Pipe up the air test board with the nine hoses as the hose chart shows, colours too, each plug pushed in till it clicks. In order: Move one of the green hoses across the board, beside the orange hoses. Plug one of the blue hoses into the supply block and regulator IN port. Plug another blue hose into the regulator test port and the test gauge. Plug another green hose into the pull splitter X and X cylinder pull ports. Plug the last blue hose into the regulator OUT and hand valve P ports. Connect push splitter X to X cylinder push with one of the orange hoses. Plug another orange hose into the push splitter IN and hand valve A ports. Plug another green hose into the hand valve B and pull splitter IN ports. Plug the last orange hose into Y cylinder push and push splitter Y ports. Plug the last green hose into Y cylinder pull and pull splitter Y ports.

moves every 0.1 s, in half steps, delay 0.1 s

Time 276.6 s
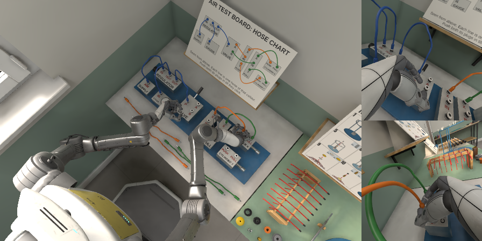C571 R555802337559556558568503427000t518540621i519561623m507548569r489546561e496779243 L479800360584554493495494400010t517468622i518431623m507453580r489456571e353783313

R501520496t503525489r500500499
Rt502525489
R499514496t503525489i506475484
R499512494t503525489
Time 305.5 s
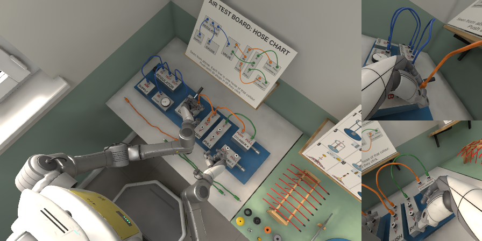C571 R517800311484551584599505515010t517532622i518570624m507547580r489543571e504784179 L501808376563550559570497429005t517464622i519433623m507453576r489456568e406783303

L498490508484502511500m500500502
Lt500499500
L498496502m500500502
hold
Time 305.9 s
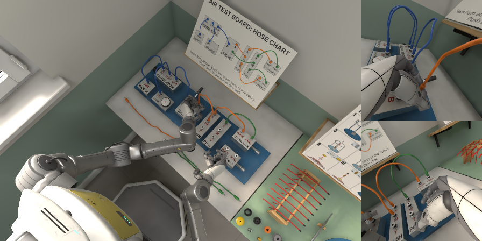C571 R517800311484551584599505515010t517532622i518570624m507547580r489543571e504784179 L501807376560560553569495428008t517467623i518432624m507453579r489456572e408782303

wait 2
Lt500498500i500501500
L498496502500500500500t501495500i501505500
Li501505500
Lt501495500i501505500
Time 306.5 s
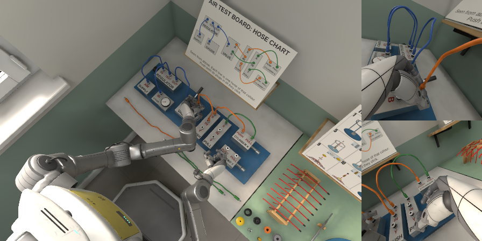C571 R517800311484551584599505515010t517532622i518570624m507547580r489543571e504784179 L501807376559560553570495429005t517465622i518434624m507453580r489456572e408782303

Lt500499500i500501500
L498500500t501489496i502512494m500500499r500500498
L498508500t502478490i504522487m500500497r500500497
L498516500t504471486i506528482m500500496r500500497e498498508
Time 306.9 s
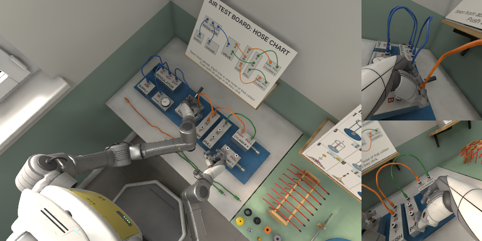C571 R517800311484551584599505515010t517532622i518570624m507547580r489543571e504784179 L501807377559560553570495429000t518462622i519437624m507453580r489456571e408782303

L498520500t503472487i505526483r500500497
L496522499t503473487m500500497r500500497
L496522499t503473487m500500497r500500497
Lt503473487m500500497r500500497
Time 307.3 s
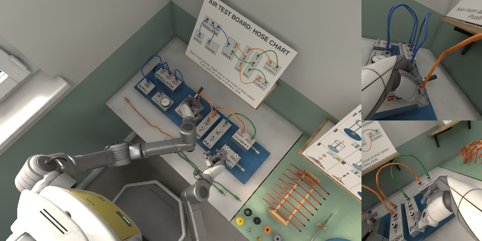C571 R517800311484551584599505515010t517532622i518570624m507547580r489543571e504784179 L501809377560560554570495428000t518460621i520438623m507453575r489456567e408782304

Lt503473487m500500497r500499497
Lt503473487m500500497r500499497
L496508499t503473487m500500497r500499497
L496504499t503473487m500499497
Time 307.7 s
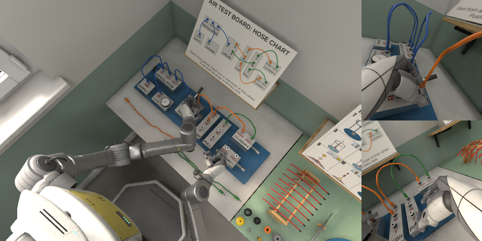C571 R517800311484551584599505515010t517532622i518570624m507547580r489543571e504784179 L501809377560560554569495428000t518460621i520438623m507453571r489455563e408782304

L496504499500500500500t503473487r500499498
Lt503473487
Lt503473487m500499499r500499499
Lt503473487
Rt500498500i500501500 Lt502479491i503520488
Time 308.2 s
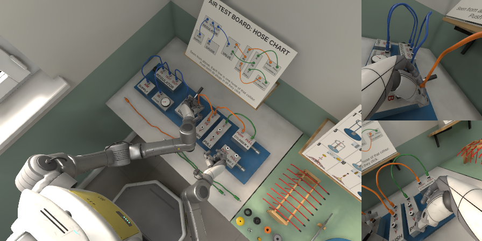C571 R517800311484551584599505515010t517532622i518570624m507547580r489543571e504784179 L501809377560560553569495428000t518460621i520438623m507451568r489454560e408782304

Rt500497500i500502500 L496502499t501493498i501508497
R498498502500502500500 L496500499500502500500t500501500i499500500m500501501
R498498502500500500500t500499500 L498500500500500500500
R498498500500498500500 L498502500500498500500i500499500
Lt500501500
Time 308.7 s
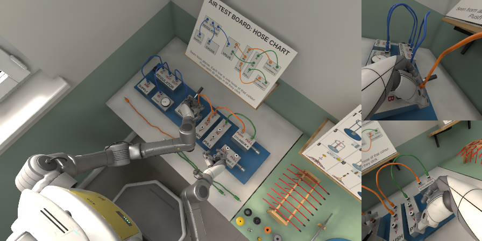C571 R517800312484551584599505515014t516529622i518572624m507547580r489543571e504784179 L501809377560560553569495428002t518463621i519437624m507452568r489454560e407782304

R499498496 L497500495500500500500t499503500i500498500
R499492484496500497500 L485496481499506506500t499506500i499494499m500500503r500502503
R502488470491498494500 L475492462500510512500i499493499m500500506r500503507
R502486460485496491500 L467490451501514516500i498494499m500501508r500503507
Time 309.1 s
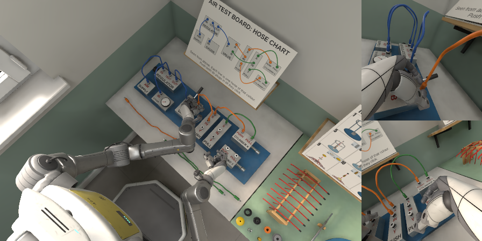C571 R517800309484553583599505516014t516529622i518572624m507547580r489543571e505784178 L500809374559562552568497426008t517467621i519433623m507452570r489455562e406783303

R504490458482494488500 L463490448502518521500t500501501m499500507r500501506
R505494462480492486500e544470482 L464492452501520527500i500501501m499500505r500500504e458514496
R504500468478490486500 L465494459501522529500i500502501r500500503e460510505
R503502472476492485500 L468496463501522529500m500500502r500500502e462504519
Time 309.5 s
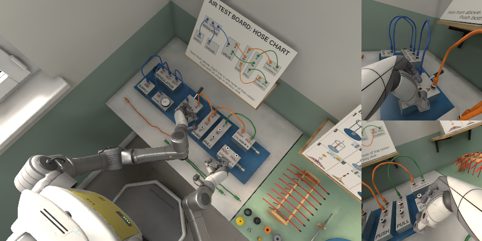C571 R518799301485564575598499520014t516529622i518572624m507547580r489543571e511779172 L493807364554571545557508418012t517469622i518428624m506453579r489457570e397787300

R501504472474492485500 L470496466501522529500e461498531
R501504474474492485500 L472494468499522528500e467496532
R503508476474492485500 L473496470499522528500
R502508478474492485500 L475498473500524531500
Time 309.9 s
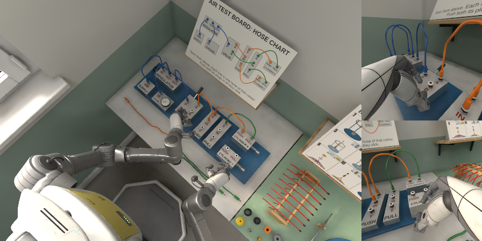C571 R520800295489578562596492526014t516529622i518572624m507547580r489543571e519774171 L486807356545581537541518411011t517469622i518429624m507453580r489457571e389787304

R502508478474492485500 L475498473500524531500
R500508478474490485500 L477498473499522528500
R500510478474490485500 L477500473499522528500
R500510478472492484500e527484518 L477500473499522528500
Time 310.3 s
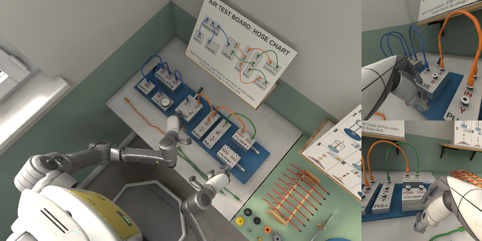C571 R521803289495588547593487534014t516529622i518572624m507547580r489543571e523771173 L481808350533589531521524405011t517469622i518429624m507453580r489457571e384787307

R500510478472492486500 L476502475501524529500e487500506
R500510478472490486500 L478502475499524528500e489500504
R501510476472490486500 L479504473499522528500e490496510
R503508476472490484500 L479504473501522529500
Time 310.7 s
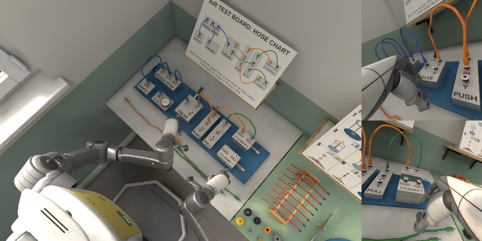C571 R522806284502596529589485543014t516529622i518572624m507547580r489543571e528768176 L476808345519595526500526404011t517469622i518429624m507453580r489457571e381787308

R501510476472490486500 L478506475501524529500
R501512476472490486500 L478506475499524528500
R501512476472490486500 L478506475499524528500
R501512476470490486500 L478506475499524526500
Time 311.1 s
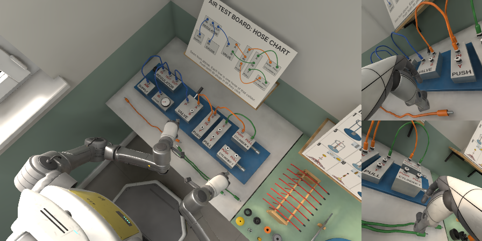C571 R523809278511599510584486552014t516529622i518572624m507547580r489543571e531766178 L471810339503597524478524405011t517469622i518429624m507453580r489457571e379786311

R503510476470490486500 L476506475499524526500
R503512476470488486500 L474508475499524526500
R503512476472488486500e516490521 L474510477499524528500
R501514476472488486500 L476512477501524529500e496490522
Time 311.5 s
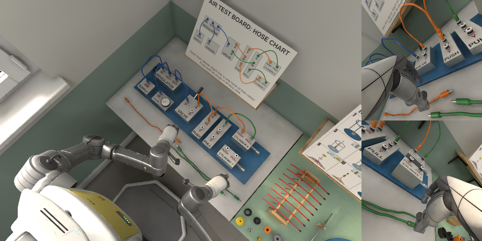C571 R524811272521597491578489561014t516529622i518572624m507547580r489543571e533765182 L466812334489596525458518411011t517469622i518429624m507453580r489457571e376785314

R503516476472488488500 L476514479501524527500
R502520480472488488500 L475518481499522524500
R501522482476490489500 L477520483499520524500
R499524485480492490500 L480522488500518522500
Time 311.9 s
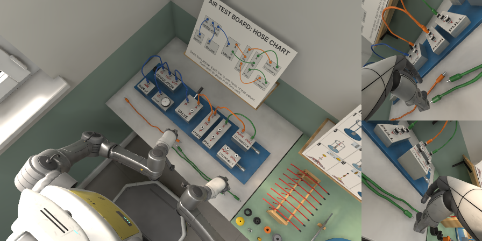C571 R525815267531592475572495569014t516529622i518572624m507547580r489543571e535763186 L461815330475593529441509420011t517469622i518429624m507453580r489457571e374783317

R500524490483494493500 L483524493500516518500
R499526496487494493500 L487526495499512514500
R498524498491496494500 L490524500500508510500
R496514499494498497500 L494514501499504506500
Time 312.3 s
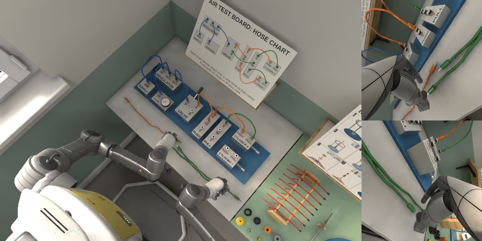C571 R526821265537587466568499573014t516529622i518572624m507547580r489543571e535765188 L458821329467589532433501426011t517469622i518429624m507453580r489457571e373782319

hold
R498498500
hold
R498500500 L498502500
R498510500 L498512500
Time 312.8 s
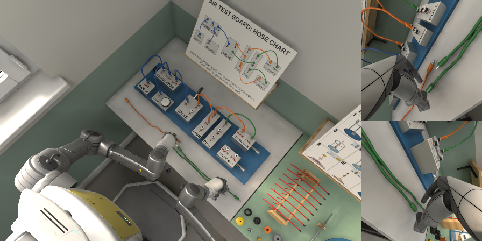C571 R525822265538586465568500573014t516529622i518572624m507547580r489543571e534765189 L457822329466588532432500427011t517469622i518429624m507453580r489457571e373782319

R498520500 L498520500
R500526500500502500500e497504506 L498524500e500500502
R498524500 L498524500
R498520500 L498520500
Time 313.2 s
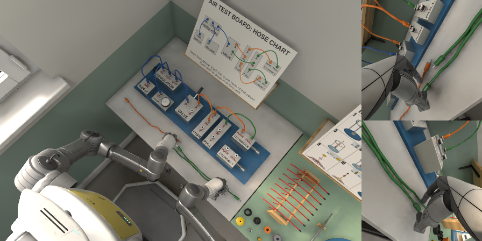C571 R525825265538586465568500573014t516529622i518572624m507547580r489543571e533766190 L457825329465588532432500427011t517469622i518429624m507453580r489457571e373783318

R498514500 L498516500
hold
Ri500501500
hold
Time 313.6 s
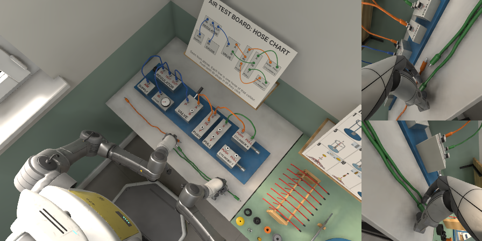C571 R526828265538586465569499572014t516529622i518572623m507547580r489543571e533767190 L457828329466588532432500427011t517468622i518429623m507453580r489457571e373783318

hold
R498508500t500503500i500497501 L498506498t500496500i500503501
Rt501505500 Lt501495500i501504501
Ri501497501 L498508498t501495500
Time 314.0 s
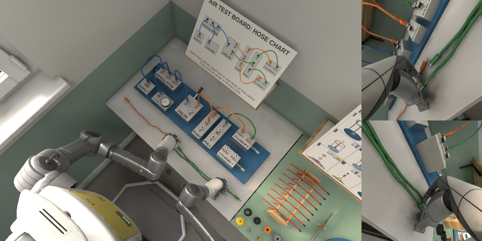C571 R526828265538586465569499572013t516530622i518571623m507547580r489543571e532767190 L457828329466588532432501427010t517468622i518430623m507453580r489457571e372783318

R496510497t501505500i501496500 L498510500t501495500i501505500
Rt501505500 Lt501495500i501505500
Rt501505500i501496500 Lt501495500i501505500
Rt501505500i500500501 Lt501495500
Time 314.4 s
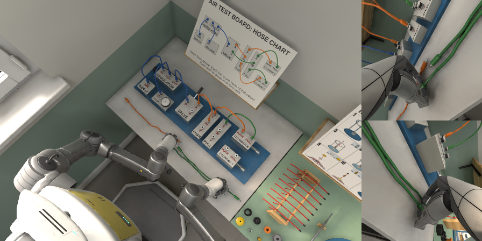C571 R526828266538586466569498572006t517536622i518570623m507547580r489543571e532767190 L458828330466588533432501427003t518462622i518431624m507453580r489457571e373783318

Rt501505500 Lt501495500i501505500
Rt501505500 Lt501495500
Rt501505500 Lt500499500i500502500
Rt501504500 Lt500495498i501507498m500500499r500500499
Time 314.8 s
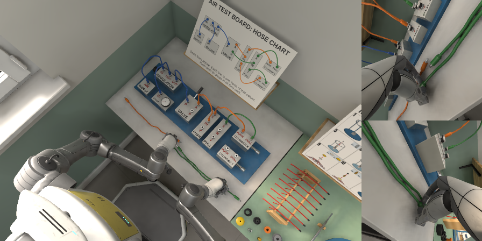C571 R526828265538586466569498572000t518542622i518570623m507547580r489543571e532767190 L458828330466588533432501427000t518458622i518431624m507453580r489457571e373783318

Rt500499500 Lt501490496i502512495m500500496r500500497
Rt500505498i501494498m500500499r500500499 Lt501487494i503515493
Rt501510496i502489496m500500497r500500497 Lt501488495m500500497r500500497
Rt501513494i502486494m500500496 Lt501488495i502513495m500500497r500500497
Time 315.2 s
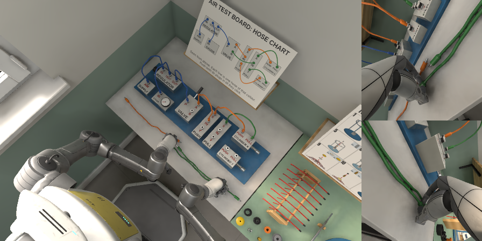C571 R526828265538586466569498572000t519544622i518570624m507547580r489543571e532767190 L458828330466588533432501427000t519456622i518433623m507453577r489457569e373783318

Rt501512495r500500497 Lt501488495m500500497r500500497
Rt501511495i502487495m500500497r500500497 Lt501488495m500500497r500500497
Rt501511495m500500497r500500497 Lt501488495m500500497r500499497
R494508497t501511495m500500497r500501497 Lt501488495m500500497r500499497
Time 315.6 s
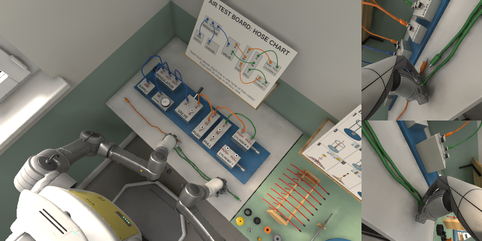C571 R526828266538586466569498572000t519546622i518570622m507547576r489543568e532767190 L458828330466588532432501427000t519456621i518433623m507453573r489457565e373783318

R494500497t501511495m500500497r500501497 L496500497t501488495m500500497
R494488497t501511495m500500497r500501497 L497488495t501488495m500499497r500499498
R491472494504502503500t501511495m500500497r500501497 L495472495499498496500t501488495
R487458491511506504500t500508496i501491497m500501497r500501497 L493456495498494489500t501490496i502511496m500499499r500499499
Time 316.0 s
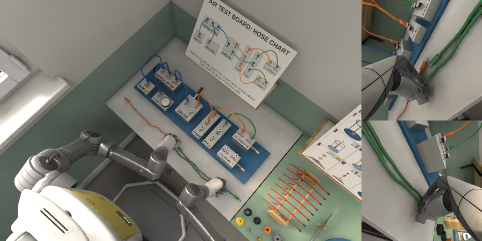C571 R526828265537586465569500572000t519546622i518569623m507547571r489545563e533767190 L457828329466588532432500427000t519457622i518433623m507453569r489456562e372783318

R485452493519510506500t500504498i501495499r500501498e504492480 L490448498495492483500t500494498i501507498m500499499r500498499e482496507
R490450500523512507500t500506497i501493498m500501499r500501499e505492483 L493446503494492478500t500494498i501506498e478494510
R494450509525514507500t500505498i501495498m500501499e501494484 L497448514495492475500t500493497i501507497e476494508
R497452514527514509500t500505498e499496485 L500450518493490472500t500494497i501506497e475494503
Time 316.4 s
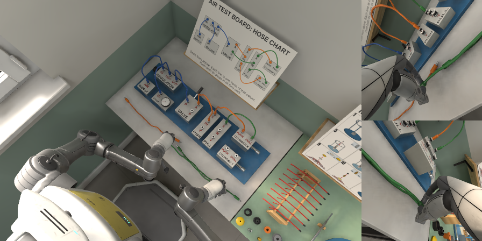C571 R523819265532591474573494568000t519545622i518569623m507548568r489546560e533766185 L457818329475593528435505424000t518457622i518433624m507451568r489453560e369782319

R499454518527514509500t500505498 L502452523493490472500t500495498
R502458523529514508500 L504454523493490472500t500495498i501505498
R503460527529514508500 L505458527493490472500
R503464527529514510500t501506497i501494498 L509462528492488470500
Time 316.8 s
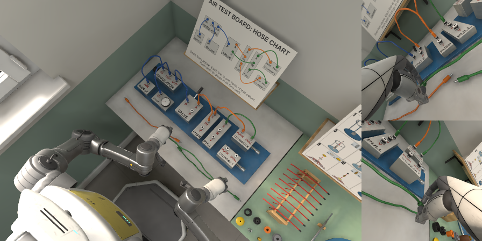C571 R523810269525596487580488559000t519545622i518569623m507549567r489546560e533765182 L458809332490597522442512420000t518457622i518434623m507451567r489453560e363781320

R503466529529516510500t501505498i501495499 L513466529492488470500
R502470533527516509500 L514470531492488470500e483496503
R501474535527516509500 L516474532492490470500
R503476539527514509500e491512515 L518478532490488469500
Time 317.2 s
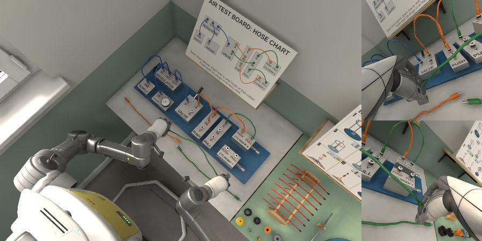C571 R524803276516598507587482545000t519545622i518569623m507549567r489546560e531767182 L462801339511598515453519414000t518457622i518434623m507451567r489453560e360781319

R502480541525514509500e490512518 L521482530490488469500t501494498i501506498
R502482541525514509500e488516522 L523486531490488469500t501492497i501507497
R500484543525516509500e483520525 L523490531490488469500t501494498i501506498
R499488545525516509500t501506498i501494498e481522527 L523492529489488471500t501493497i501507497
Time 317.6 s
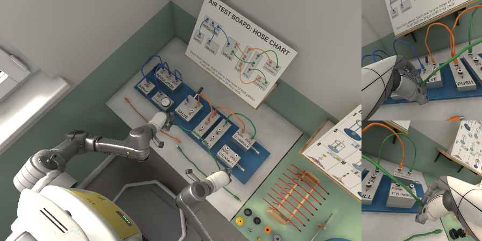C571 R524798286511597523593482533000t519545622i518569623m507549567r489546560e528770186 L467797346530595509465520409000t518457622i518433623m507451567r489453560e358781318

R499490549523516509500t501505498e478522530 L525492529489486471500t501491496i502509496
R499494549523516509500t501506497i501493497e477520532 L525496527490486469500t501490496i502510496
R500494551523516509500t501505498i501495498 L525498527490486469500t501489495i502511495
R500496551523516509500t501506497i501493497 L525500527489486471500t501487494i502512494
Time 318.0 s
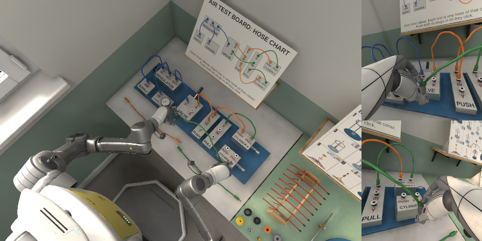C571 R524797295508593535597484520000t519545622i519569623m507549567r489546560e524774192 L473796351546589506476519405000t518457622i519434623m507451567r489453560e359783315

R498498553523516509500t501508497i501492497 L526502525489486471500t501487494
R498500555523516509500t501509496i501491496 L526504523489486471500t501487494i502513494
R497500556523516509500t501511496i501490496 L524504523489484471500t501487495
R499502559523518509500t502512494i502489495e474516548 L524504523489484471500t501487495e527516468
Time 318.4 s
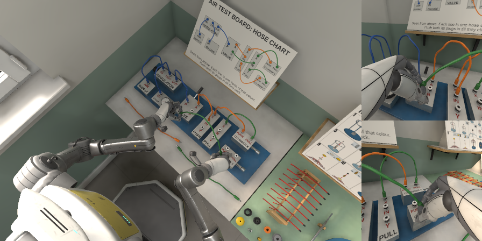C571 R524796308507586551599489505000t519545622i518568623m507549567r489546560e518779200 L480796357565576504490513401000t518457622i518434623m507451567r489453560e362786309

R498506561523518507500t502513494i502488495 L524506521489484471500t501487494e529514467
R498508563523518507500t502510495i502490496 L525506519489484471500t501487494e534514464
R498510563523518507500t501509496i501491497 L523508517489482473500e537514458
R498512563523518507500t502510495i502490496 L522510514489482473500e532510470
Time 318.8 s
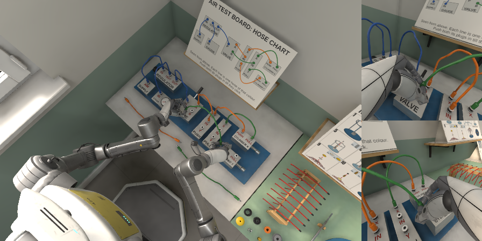C571 R524797322509577563599495491000t519545622i518568623m507549567r489546560e512782209 L486797362578562506503506400000t518457622i518434623m507451567r489453560e368789302

R499516559524518505500t502512494i502489495 L520514512491482474500e524506482
R498520555522518504500t502512494i502488495 L516516511492484476500e518504489
R497522546520516504500t502513494i502487495 L513518507492486480500t501488495i502511495e516502493
R499524538518512503500t502513494 L510520502493488482500t501492497i501507497e511500494
